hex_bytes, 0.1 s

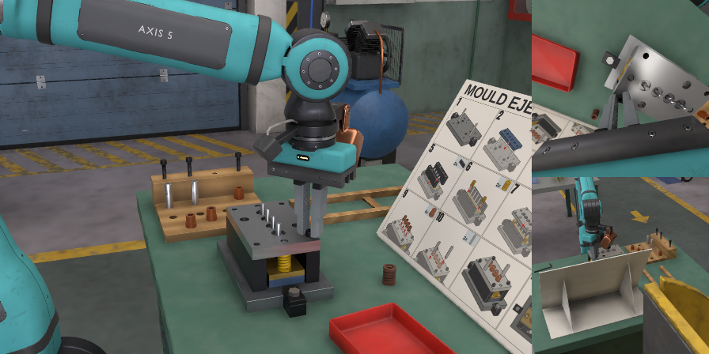R 59 330 721, 0 100 0, -85 0 52, 11. Camera 431, 0 34 94, 100 1 0

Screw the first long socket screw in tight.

8008008007FF7FEAA2FFF
